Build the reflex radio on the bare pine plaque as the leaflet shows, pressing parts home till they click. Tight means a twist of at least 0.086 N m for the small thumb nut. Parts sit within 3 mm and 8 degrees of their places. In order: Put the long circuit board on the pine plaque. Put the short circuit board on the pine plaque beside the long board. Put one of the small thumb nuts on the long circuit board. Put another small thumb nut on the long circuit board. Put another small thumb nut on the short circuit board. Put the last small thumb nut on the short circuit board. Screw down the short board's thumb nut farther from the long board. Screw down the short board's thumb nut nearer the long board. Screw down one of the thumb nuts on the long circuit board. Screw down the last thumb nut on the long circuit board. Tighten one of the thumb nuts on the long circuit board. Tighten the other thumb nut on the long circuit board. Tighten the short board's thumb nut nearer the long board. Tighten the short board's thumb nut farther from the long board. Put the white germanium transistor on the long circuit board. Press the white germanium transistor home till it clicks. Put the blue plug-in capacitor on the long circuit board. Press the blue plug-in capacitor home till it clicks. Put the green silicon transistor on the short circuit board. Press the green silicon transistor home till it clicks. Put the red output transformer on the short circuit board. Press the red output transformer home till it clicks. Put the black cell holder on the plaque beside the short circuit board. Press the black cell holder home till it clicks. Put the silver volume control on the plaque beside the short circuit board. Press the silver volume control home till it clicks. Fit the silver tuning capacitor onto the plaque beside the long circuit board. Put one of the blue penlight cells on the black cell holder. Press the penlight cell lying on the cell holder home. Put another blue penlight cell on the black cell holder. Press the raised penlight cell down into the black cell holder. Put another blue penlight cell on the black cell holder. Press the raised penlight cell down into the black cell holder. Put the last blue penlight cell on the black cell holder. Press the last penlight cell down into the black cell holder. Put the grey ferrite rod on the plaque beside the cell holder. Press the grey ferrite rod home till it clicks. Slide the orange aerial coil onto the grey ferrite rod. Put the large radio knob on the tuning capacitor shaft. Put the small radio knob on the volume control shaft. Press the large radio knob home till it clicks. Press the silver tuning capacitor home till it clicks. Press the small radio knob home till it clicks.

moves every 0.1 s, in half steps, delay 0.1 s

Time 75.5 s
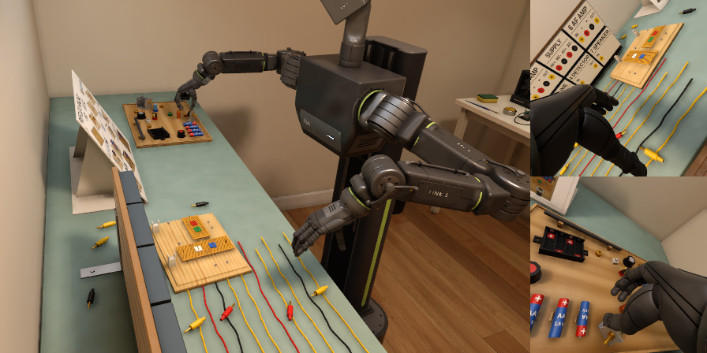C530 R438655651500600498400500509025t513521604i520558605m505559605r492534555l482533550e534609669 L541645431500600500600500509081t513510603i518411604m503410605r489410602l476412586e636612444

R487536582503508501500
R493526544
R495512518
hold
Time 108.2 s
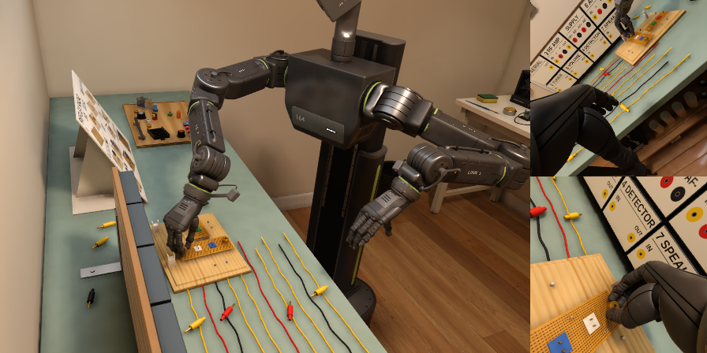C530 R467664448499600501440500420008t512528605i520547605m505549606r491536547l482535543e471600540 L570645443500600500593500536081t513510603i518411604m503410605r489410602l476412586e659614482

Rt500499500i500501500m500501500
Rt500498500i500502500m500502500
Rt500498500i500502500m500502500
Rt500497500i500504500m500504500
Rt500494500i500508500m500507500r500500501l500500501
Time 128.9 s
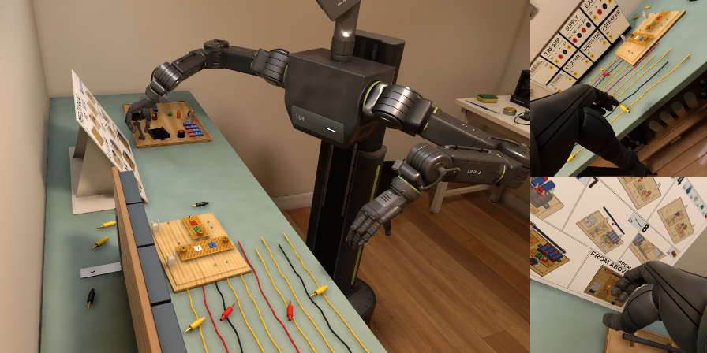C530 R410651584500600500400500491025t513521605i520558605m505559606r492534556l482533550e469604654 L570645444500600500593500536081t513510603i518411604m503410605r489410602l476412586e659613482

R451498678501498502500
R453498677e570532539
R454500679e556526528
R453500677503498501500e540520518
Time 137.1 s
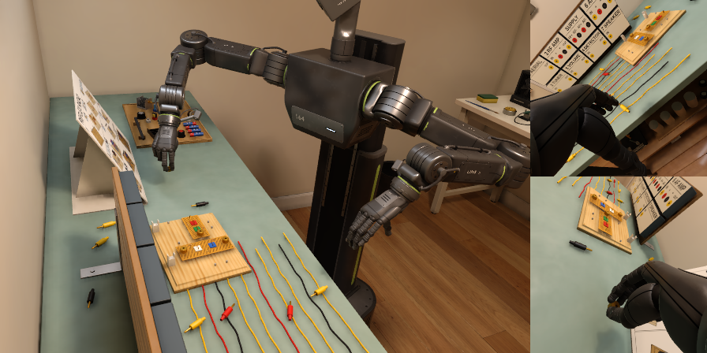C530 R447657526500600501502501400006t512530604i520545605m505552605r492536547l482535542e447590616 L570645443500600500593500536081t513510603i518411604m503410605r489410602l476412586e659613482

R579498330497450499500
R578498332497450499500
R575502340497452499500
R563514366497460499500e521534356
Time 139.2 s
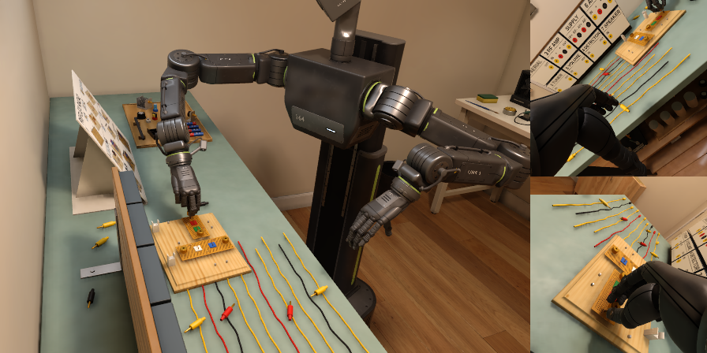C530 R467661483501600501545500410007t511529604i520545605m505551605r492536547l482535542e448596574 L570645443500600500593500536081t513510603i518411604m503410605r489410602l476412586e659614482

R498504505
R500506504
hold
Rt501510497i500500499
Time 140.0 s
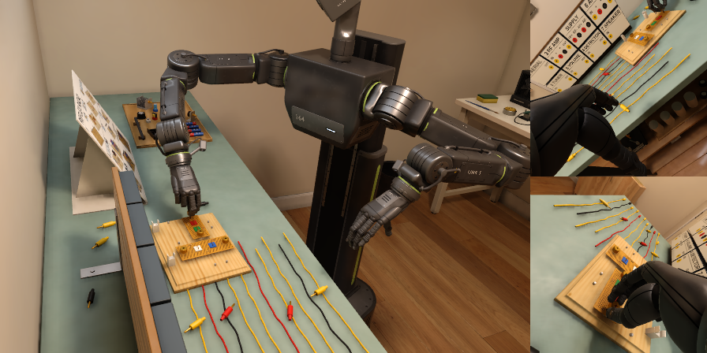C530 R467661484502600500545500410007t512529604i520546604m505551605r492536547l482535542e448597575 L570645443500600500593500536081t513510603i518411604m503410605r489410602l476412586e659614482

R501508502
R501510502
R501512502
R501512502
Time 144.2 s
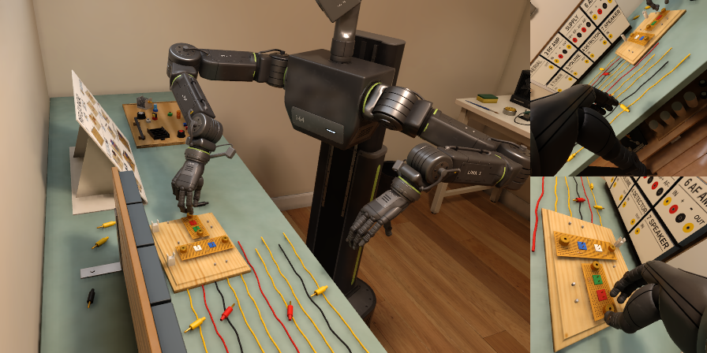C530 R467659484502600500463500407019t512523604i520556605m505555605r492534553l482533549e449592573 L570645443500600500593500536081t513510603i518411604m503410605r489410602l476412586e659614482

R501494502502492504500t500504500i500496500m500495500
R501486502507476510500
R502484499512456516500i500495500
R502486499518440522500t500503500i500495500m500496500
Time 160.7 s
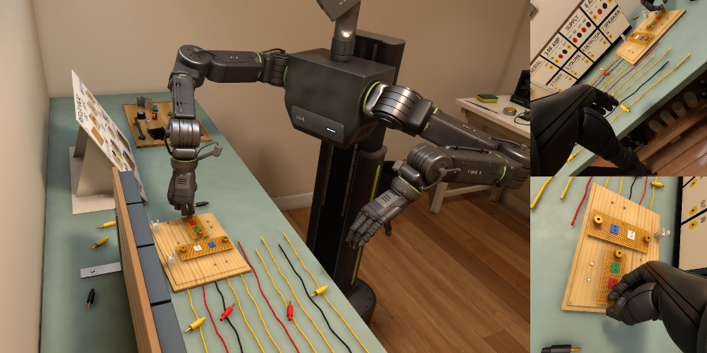C530 R466660485497589546505546411004t513531605i520549606m506548605r492534555l482533550e457589557 L570645443500600500593500536081t513510603i518411604m503410605r489410602l476412586e659613482

R502500504499342498500e509524482
R502500504499342498500
R500498504499342498500e514512478
R502498504499344498500e518492478
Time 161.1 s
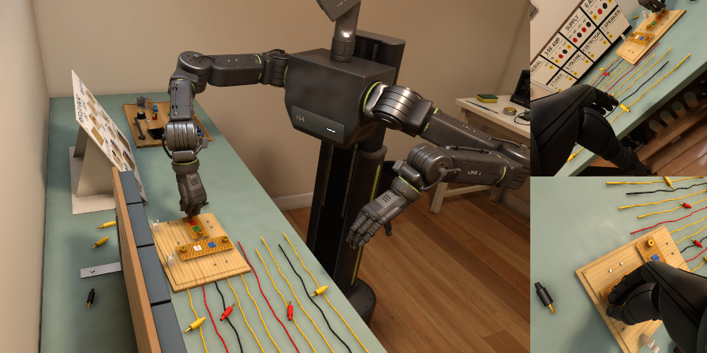C530 R465660484464589528570546445004t513531605i520548606m506548605r492534555l482533550e458593555 L570645443500600500593500536081t513510603i518411604m503410605r489410602l476412586e659614482

R502498504500344500500e522480472
R502498504500344500500e521478474
R499500503500344500500e520480477
R500502504499344498500e518474482
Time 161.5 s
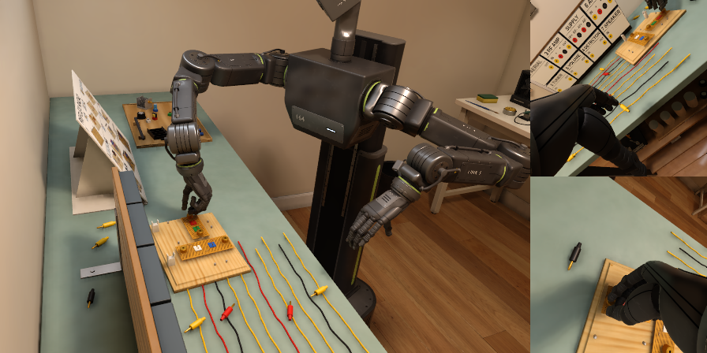C530 R465660483455589492587546516004t513531605i520548606m506548605r492534555l482533550e461591552 L570645443500600500593500536081t513510603i518411604m503410605r489410602l476412586e659613482

R500504504499352498500
R500502504499390498500
R501500502500436500500
hold
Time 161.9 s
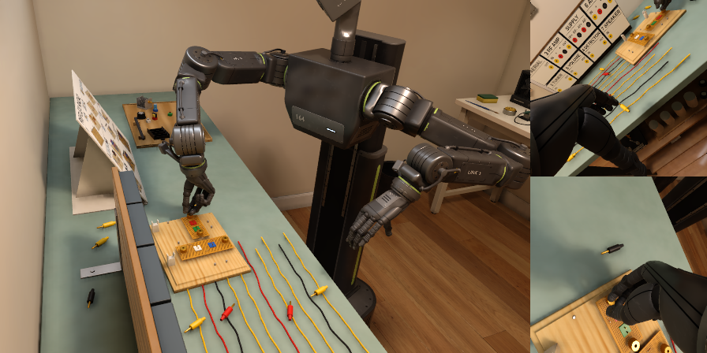C530 R465661483473589464555545571004t513531605i520548606m506548605r492534555l482533550e462588550 L570645443500600500593500536081t513510603i518411604m503410605r489410602l476412586e659613482

R501500502
hold
hold
R499506503e505498496
R499512503500508500500
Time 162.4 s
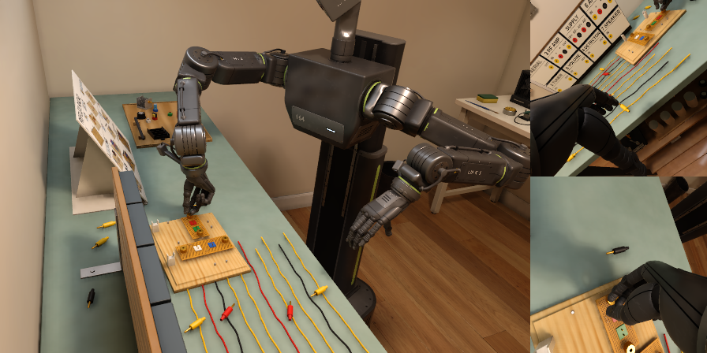C530 R465661483475589462549545574004t513531605i520548606m506548605r492534555l482533550e462588550 L570645443500600500593500536081t513510603i518411604m503410605r489410602l476412586e659613482

R498512501500548500500
R498510501500592500500i500501500e503506496
R497508499500630500500e502502499
R497506499500648500500i501504501e501494502
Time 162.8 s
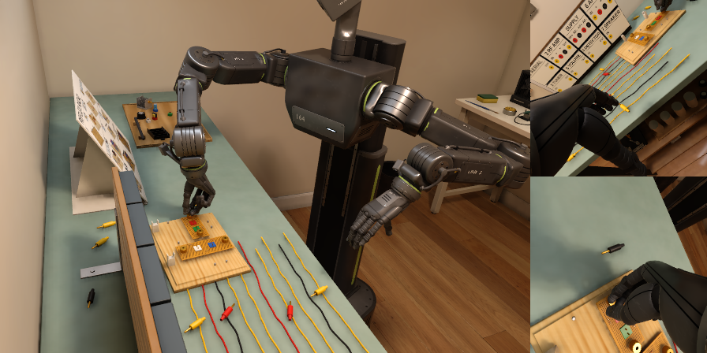C530 R465662483468589468562545564002t513531605i519545605m505547605r492534555l482533550e463588549 L571645444500600500593500536081t513510603i518411604m503410605r489410602l476412586e659613482

R498506501500654500500i501505501m500502501
R496504502500656500500i501506501
R496504502498658501500m500503502
R495504504498658501500i501507502m500504502
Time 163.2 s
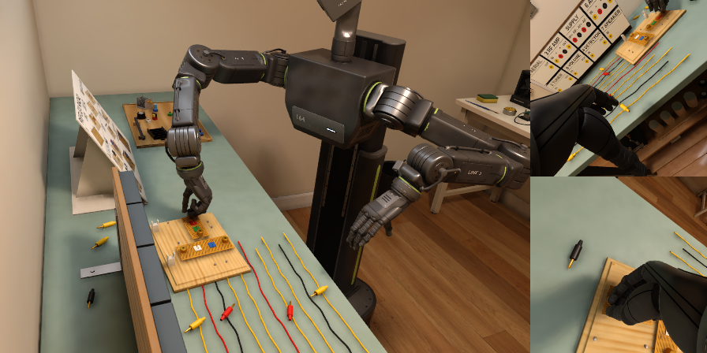C530 R465662483454589500589546500001t513531605i519545604m505546604r492534555l482533550e463587550 L571645443500600500593500536081t513510603i518411604m503410605r489410602l476412586e659613482

R497504504498658501500e486494518
R497504504499658498500
R498506505499658498500i502507503m500504503
R498506505499658498500e492488515
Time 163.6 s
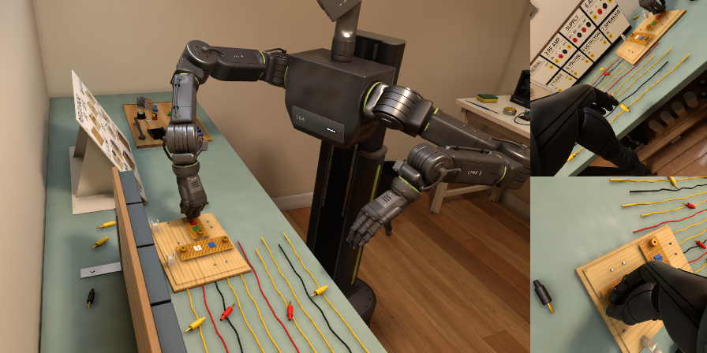C530 R465662484469589534558546433002t513531605i519546604m505546604r492534555l482533550e461585552 L571645443500600500593500536081t513510603i518411604m503410605r489410602l476412586e659613482

R498506505500658500500e493492512
R499508507500658500500m500505502
R501508506500658500500i502508502e497494508
R501508506500658500500e499498503
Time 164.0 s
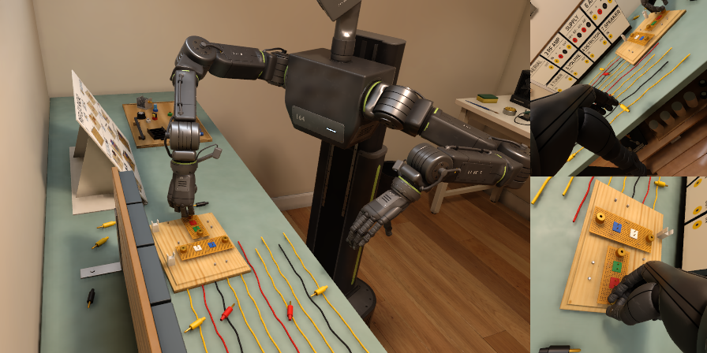C530 R466662485506589545488546412002t513531605i519546605m505547606r492534555l482533550e460582554 L570645443500600500593500536081t513510603i518411604m503410605r489410602l476412586e659613482

R501508506500658500500e500502500
R501508506501658502500i503508502e504504494
R503508505501658502500m501504501e509502487
R503506505501650502500i503508502e514498482
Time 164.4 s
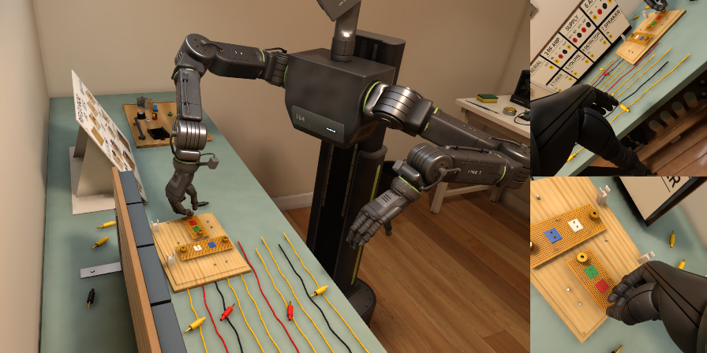C530 R467662485538589525426546451003t513531605i520547605m505548605r492534555l482533550e460581555 L570645443500600500593500536081t513510603i518411604m503410605r489410602l476412586e659613482

R502498504500610500500i502509503
R499490503500556500500
R498490501500482500500
R498492501500418500500m500500501e490506512
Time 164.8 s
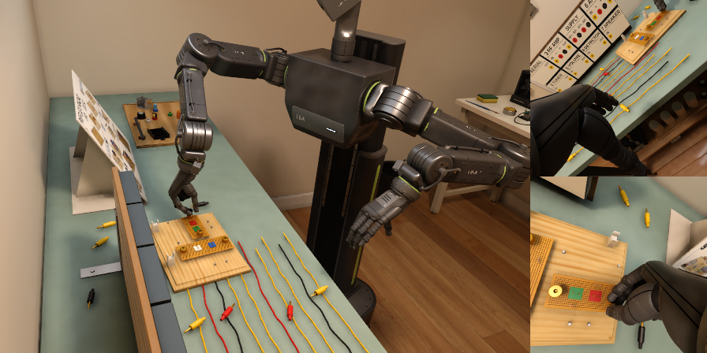C530 R467661484545589497411545505005t513531605i520548606m506550606r492534555l482533550e461580553 L571645443500600500593500536081t513510603i518411604m503410605r489410602l476412586e659613482

R498496501500374500500i501505500m499497499e486514513
R499498503500354500500
R501500502500348500500i500501500e486526512
R501500502500344500500i499499500
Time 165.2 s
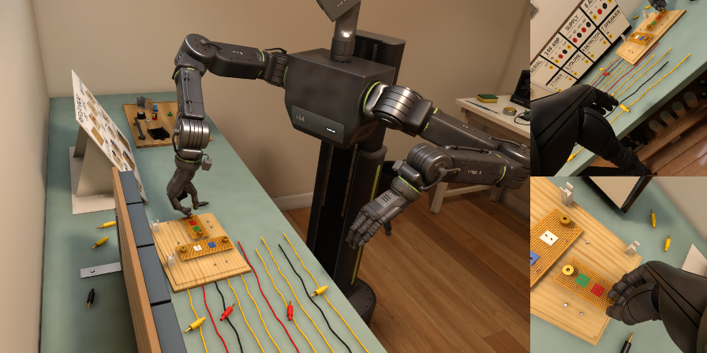C530 R467660484541589521420546460007t513531605i521554607m505549606r492534555l482533550e459582555 L570645443500600500593500536081t513510603i518411604m503410605r489410602l476412586e659613482

R501500502500344500500i499497499
R501500502498344501500i499497499e492534502
R499500503497344499500i499496499
R501498502499344498500i499497499
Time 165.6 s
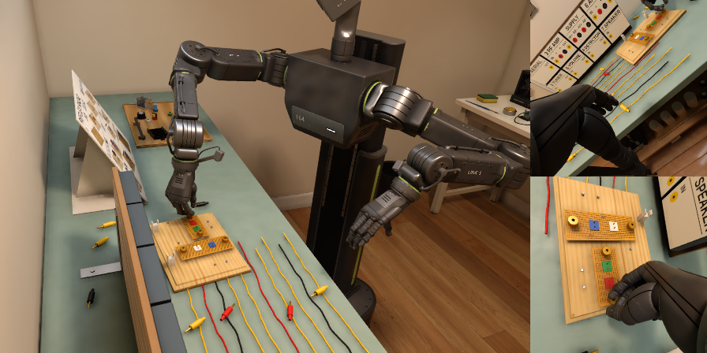C530 R466660485511589545477546414006t513531605i520551606m505548605r492534555l482533550e457587557 L570645443500600500593500536081t513510603i518411604m503410605r489410602l476412586e659613482

R501498502500344500500e506526486
R502500504500344500500i500498500
R502500504500342500500
R502500504499342498500e513514480
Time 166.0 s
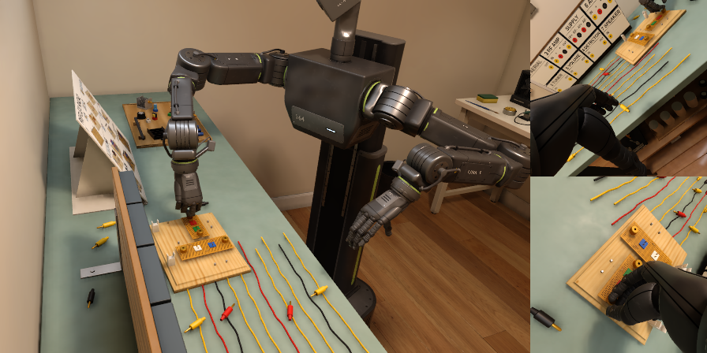C530 R465660485471589535556546431004t513531605i520548606m505548605r492534555l482533550e458592555 L570645443500600500593500536081t513510603i518411604m503410605r489410602l476412586e659614482

R502498504499342498500e518494473
R502498504499344498500e523476469
R502498504500344500500e523472473
R499498503500344500500e520478477
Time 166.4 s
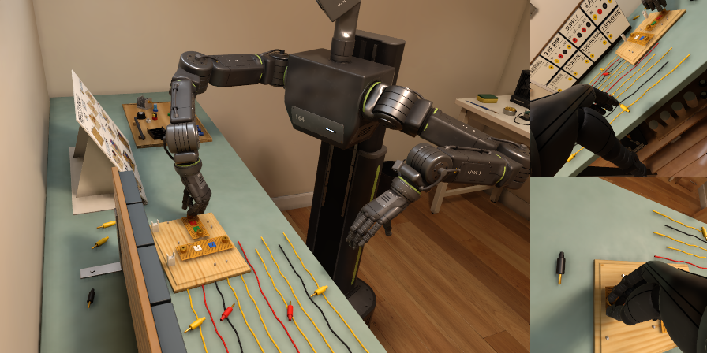C530 R465660484455589506588545488004t513531605i520547606m505548605r492534555l482533550e460592553 L570645443500600500593500536081t513510603i518411604m503410605r489410602l476412586e659614482

R499502503500344500500e516484483
R499504503500352500500
R499510503502390499500
R499514503502444499500e505508493
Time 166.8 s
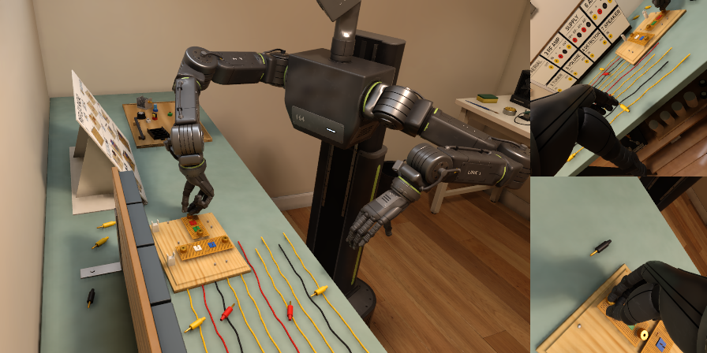C530 R465661483468589467562546563004t513531605i520547606m505548605r492534555l482533550e462589550 L570645443500600500593500536081t513510603i518411604m503410605r489410602l476412586e659614482

R501512502500520500500e505502493
R500510500500584500500e505502496
R499508498498628501500i501503500e501502497
R497506499500648500500
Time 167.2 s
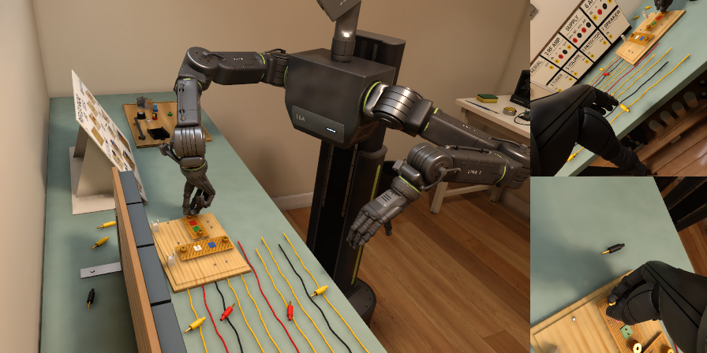C530 R465662483466589470567545558001t513531605i519544605m505547604r492534555l482533550e463589549 L571645444500600500593500536081t513510603i518411604m503410605r489410602l476412586e659613482

R496506500500656500500i501505501m501502501
R496504502499658498500i501505502m501502502
R496504502498658501500i501506502m501503502
R497504504498658501500
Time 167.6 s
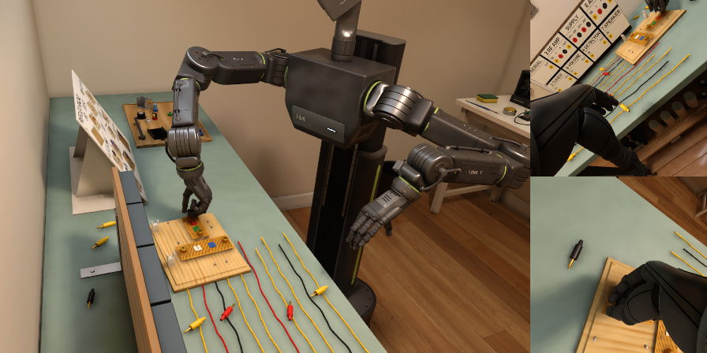C530 R465662483454589500589546500001t513531605i519545604m505546604r492534555l482533550e462588550 L571645443500600500593500536081t513510603i518411604m503410605r489410602l476412586e659613482

R498506505498658501500i501507502
R498506505499660498500m500504502
R498506505499660498500
R498506505499660498500i502508503e494486514
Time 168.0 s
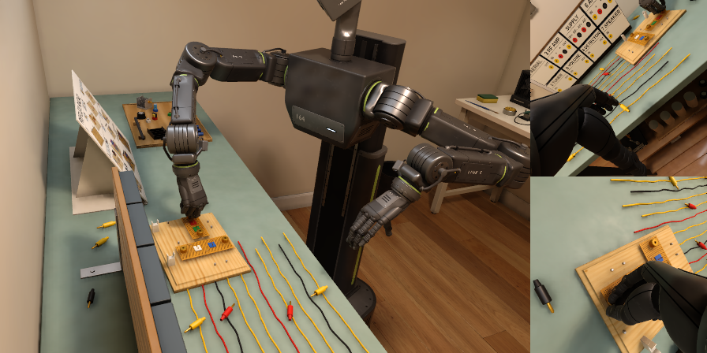C530 R465662484469589534558546433002t513531605i519545604m505546604r492534555l482533550e461585552 L570645443500600500593500536081t513510603i518411604m503410605r489410602l476412586e659613482

R498506505498660501500m500504503e495488512
R499506507498658501500m500504503e493494512
R501508506498658501500i502508502m500504502e495500507
R501508506500658500500e501496502
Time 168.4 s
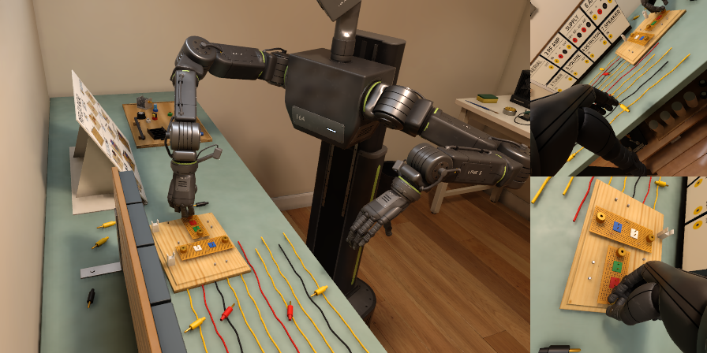C530 R466662485505589545488546412003t513531605i519546605m505547606r492534555l482533550e460582554 L571645443500600500593500536081t513510603i518411604m503410605r489410602l476412586e659613482

R501510506500660500500i502508502m500504501e501504497
R501508506500660500500i503508502e506500490
R503508505498660501500e511496486
R503506505498650501500e515492481
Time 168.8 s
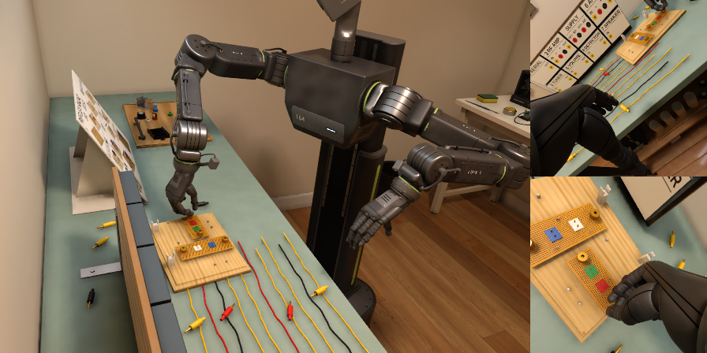C530 R467662485537589526426545450003t513531605i520547605m505548605r492534555l482533550e460582555 L570645443500600500593500536081t513510603i518411604m503410605r489410602l476412586e659613482

R502498504500612500500i502509503
R499490503500558500500
R498490501500482500500i502509502
R496492502500418500500m500501500e489508510
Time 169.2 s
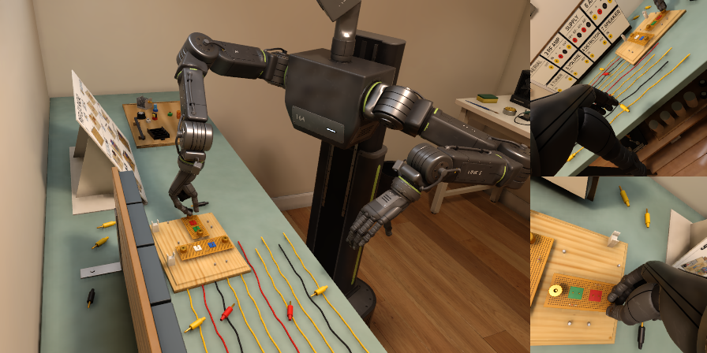C530 R467661484545589498411545505005t513531605i520548606m505550606r492534555l482533550e462580553 L571645443500600500593500536081t513510603i518411604m503410605r489410602l476412586e659613482

R498496501500376500500m500498499e485516514
R501498502500356500500i500502501m500497499
R501500502500348500500i499500500m500497499e486524512
R501500502500344500500i499498500
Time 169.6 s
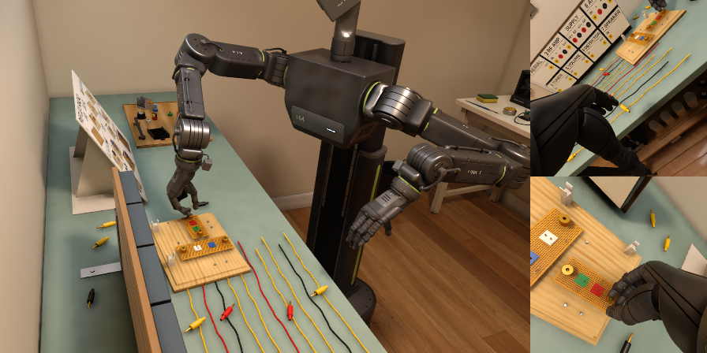C530 R467660485538589525425545452007t513531605i521554607m505549606r492534555l482533550e459582556 L570645443500600500593500536081t513510603i518411604m503410605r489410602l476412586e659613482

R501500502500344500500i499497499
R500500500499344498500i500497499
R501500502499344498500i499496499e496536500
R501500502499352498500i499497499
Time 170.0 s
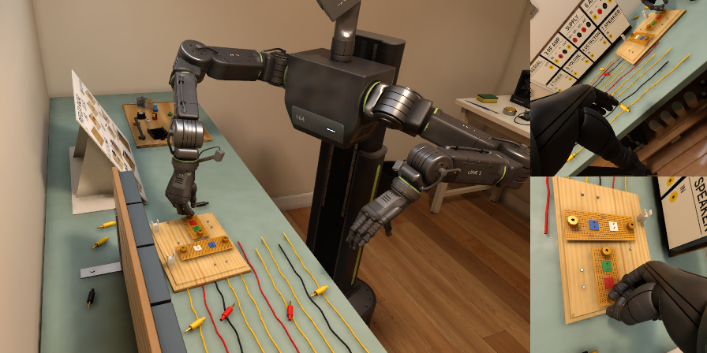C530 R466660485511589544477546414005t513531605i520551606m505548605r492534555l482533550e457587557 L570645443500600500593500536081t513510603i518411604m503410605r489410602l476412586e659613482

R501498502498390501500i499497499
R501498502498436501500
R499498503
hold
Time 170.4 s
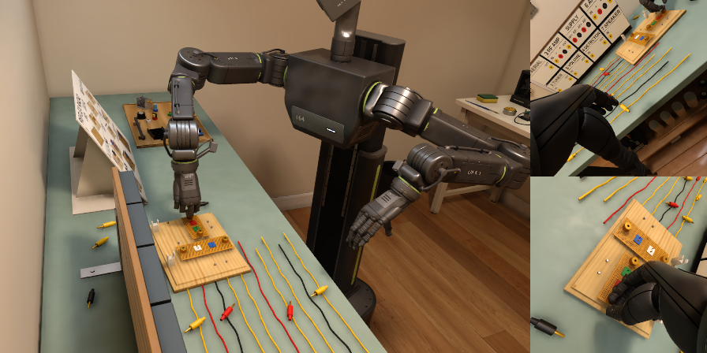C530 R465660485482589542534546418004t513531605i520548605m505548605r492534555l482533550e457591556 L570645443500600500593500536081t513510603i518411604m503410605r489410602l476412586e659613482

hold
hold
R501498502502452499500
R501498502502406499500
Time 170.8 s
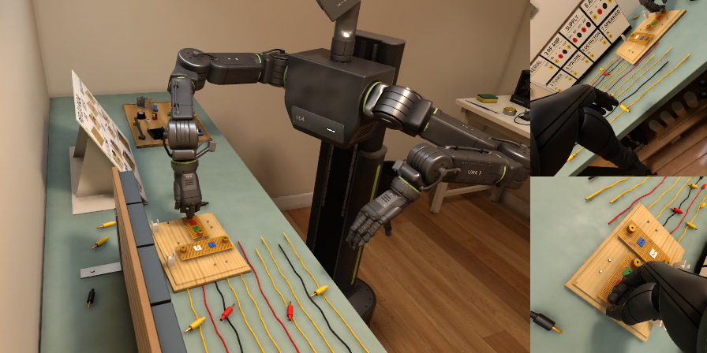C530 R465660485480589541537545419004t513531605i519548605m505548605r492534555l482533550e457591556 L570645443500600500593500536081t513510603i518411604m503410605r489410602l476412586e659613482

R501498502501366497500e511526481
R499500503499352498500e514506480
R502500504499346498500e520486472
R502498504499344498500e524472468
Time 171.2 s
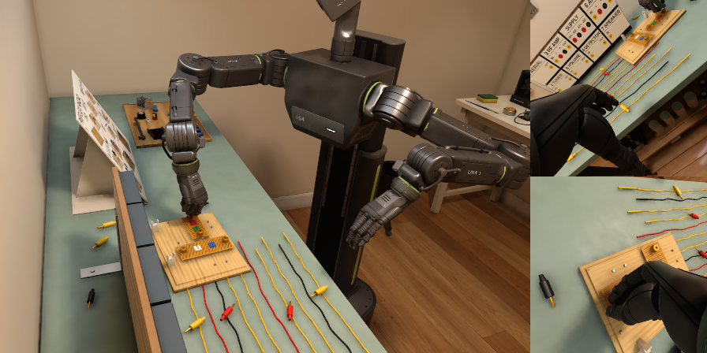C530 R464660484459589520580545461004t513531605i519547605m505548605r492534555l482533550e459593553 L570645443500600500593500536081t513510603i518411604m503410605r489410602l476412586e659613482

R502498504500344500500
R500498504500344500500e519478480
R500502504499344498500e516480483
R500504504499350498500e515476486
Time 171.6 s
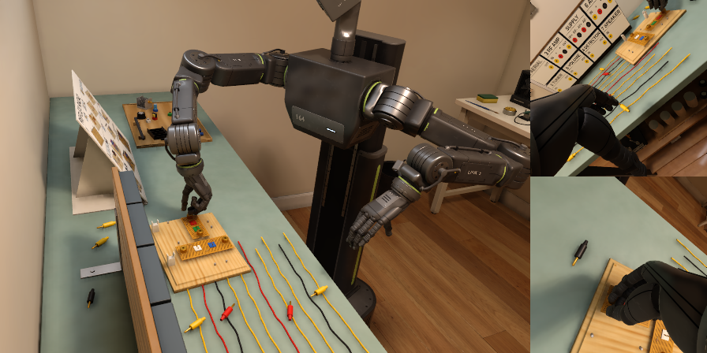C530 R464660483456589487585545525004t513531605i519547605m505548605r492534555l482533550e461590551 L571645443500600500593500536081t513510603i518411604m503410605r489410602l476412586e659613482

R499510503500390500500
R498514501500444500500
R498512501500520500500e506504490
R498508501500584500500e504504494
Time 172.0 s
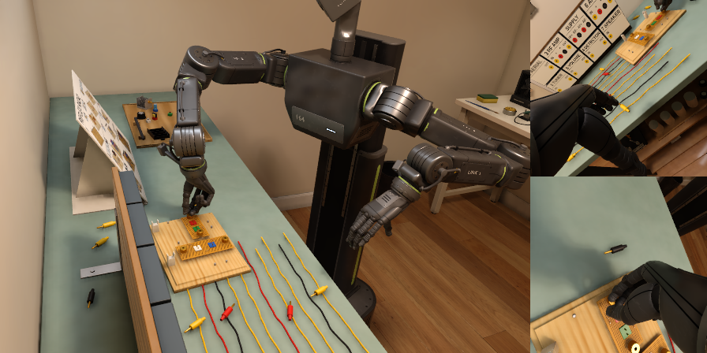C530 R465662483474589463553545572003t513531605i519547605m505548605r492534555l482533550e463588549 L570645443500600500593500536081t513510603i518411604m503410605r489410602l476412586e659614482

R497506499500628500500i501502501
R497506499500648500500m500502501
R498504501500656500500i501504501
R496504502500658500500i501505502
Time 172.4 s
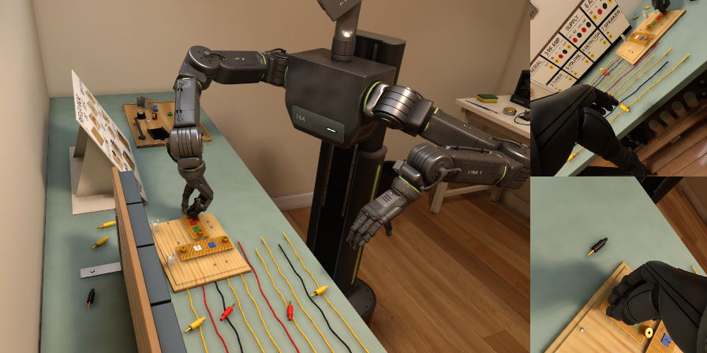C530 R465662483457589486585545528001t513531605i519545604m505546604r492534555l482533550e463588549 L571645443500600500593500536081t513510603i518411604m503410605r489410602l476412586e659613482

R496504502500658500500m500503502
R497504504500660500500i502506502m500504502
R497504504500660500500
R497506504498660501500i502507502
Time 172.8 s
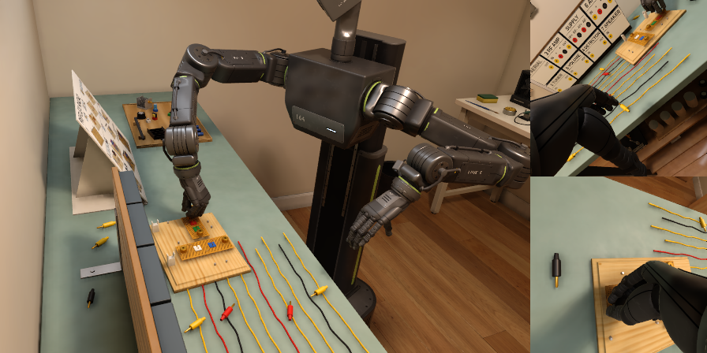C530 R464662484458589519581546463002t513531605i519545605m505546605r492534555l482533550e462587551 L571645443500600500593500536081t513510603i518411604m503410605r489410602l476412586e659613482

R497506504498658501500m501504502e491486518
R498506505498658501500e489494514
R498506505499658498500i502508503m501504502
R500506504499660498500e493496512
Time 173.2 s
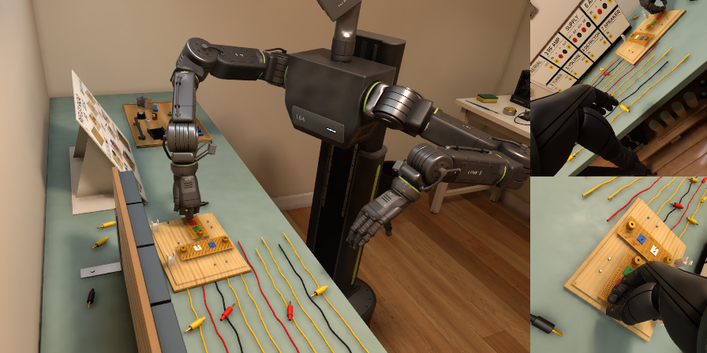C530 R465662485486589544526546415002t513531605i520545605m505547605r492534555l482533550e461583553 L571645443500600500593500536081t513510603i518411604m503410605r489410602l476412586e659613482

R500506504498660501500m500504502
R502506504498660501500i502509502m500504502e495504504
R502506504500658500500i502510502
R502508504500658500500
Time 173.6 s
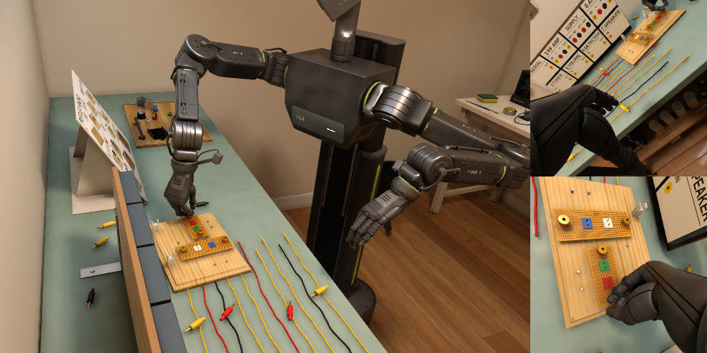C530 R466662485528589536445546430002t513531605i520545605m505547605r492534555l482533550e460582555 L570645443500600500593500536081t513510603i518411604m503410605r489410602l476412586e659613482

R502508504500658500500i502510502
R500506504501652502500
R499498503501612502500i502510503e506504490
R497490504501558502500i502510503
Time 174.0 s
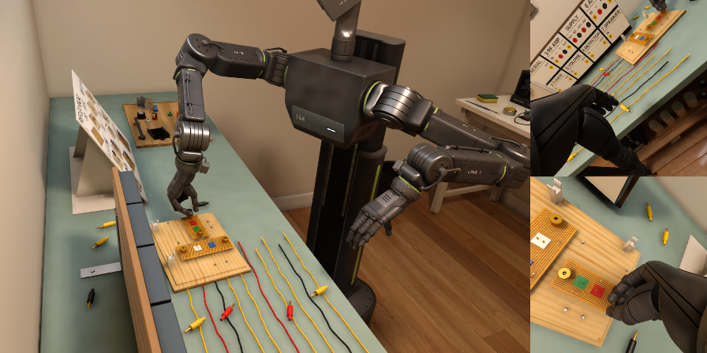C530 R467662484545589508412546484003t513531605i520546605m505547605r492534555l482533550e461581554 L571645443500600500593500536081t513510603i518411604m503410605r489410602l476412586e659613482

R496488502500482500500
R496492502499420498500e488510512
R498496501499376498500m500498499e486514516
R500498500497356499500i500504500m500497499
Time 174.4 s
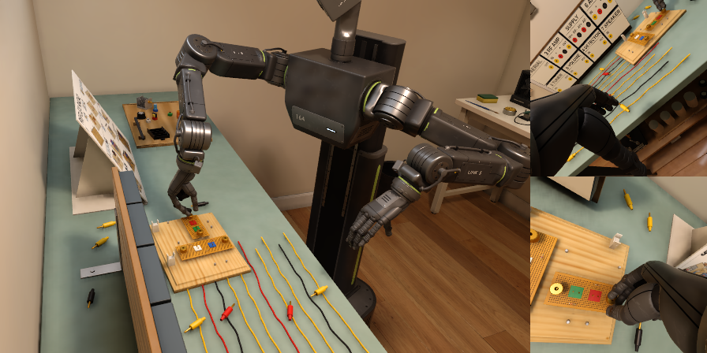C530 R467661484545589505411545492008t513531605i521552607m506551607r492534555l482533550e460581554 L570645443500600500593500536081t513510603i518411604m503410605r489410602l476412586e659613482

R500498500498348501500i500501499m500497498
R500500500498344501500i500499499e487530511
R501500502498344501500i500497499
R501500502500344500500i499495499
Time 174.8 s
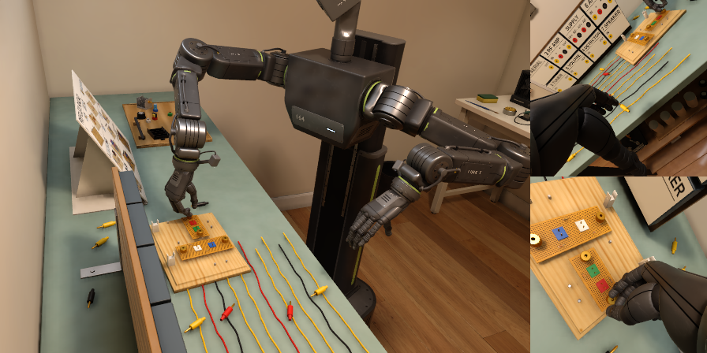C530 R466660485525589539451546426007t513531605i521554606m506548605r492534555l482533550e458586557 L570645443500600500593500536081t513510603i518411604m503410605r489410602l476412586e659613482

R501498502499344498500i499495499e496538497
R501498502499344498500i499496499e502532490
R502500504499342498500e506524486
R502500504497342499500
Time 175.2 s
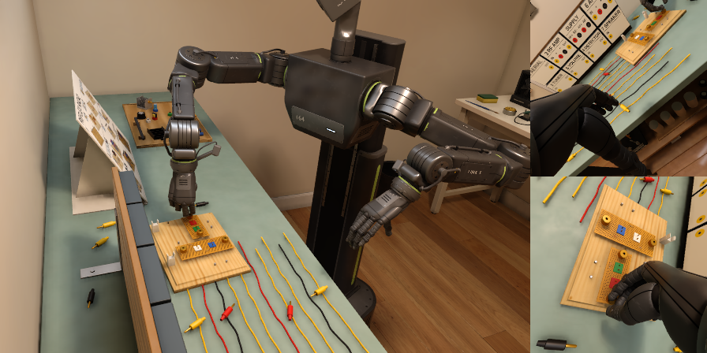C530 R465660485493589545514546412004t513531605i520549605m506548605r492534555l482533550e457590557 L570645443500600500593500536081t513510603i518411604m503410605r489410602l476412586e659613482

R502500504499342498500
R502498504499344498500e514510480
R502500504500344500500e521486474
R502498504498344501500e522474472
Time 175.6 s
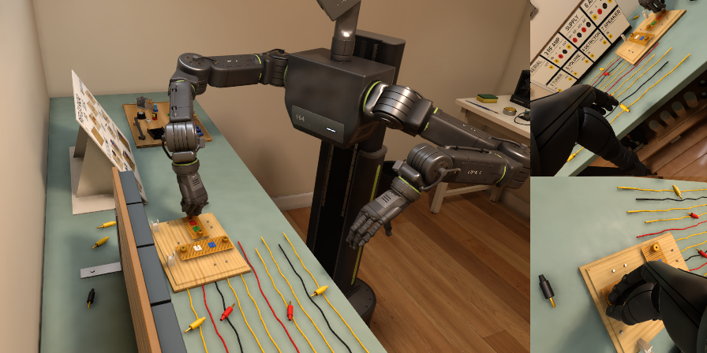C530 R465661484462589524576545453004t513531605i520548605m506548605r492534555l482533550e458594554 L570645443500600500593500536081t513510603i518411604m503410605r489410602l476412586e659613482

R502498504500344500500
R500498504499344498500e516486479
R499502503499344498500e519476480
R497504504499350498500
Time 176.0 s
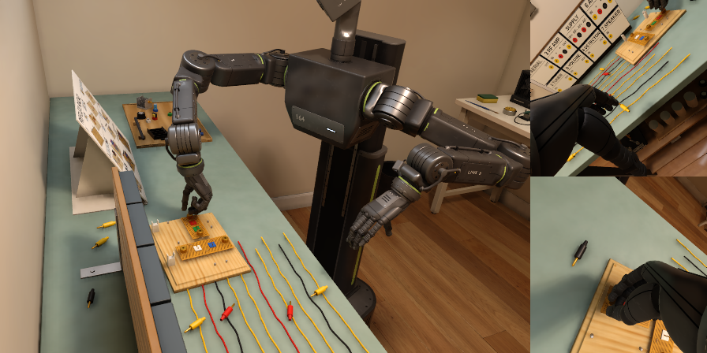C530 R465660483456589487585545525004t513531605i520548605m506548605r492534555l482533550e461591551 L571645443500600500593500536081t513510603i518411604m503410605r489410602l476412586e659613482

R499510503500390500500e512488488
R499514503500444500500
R498512501500520500500
R498508501500584500500e504504494
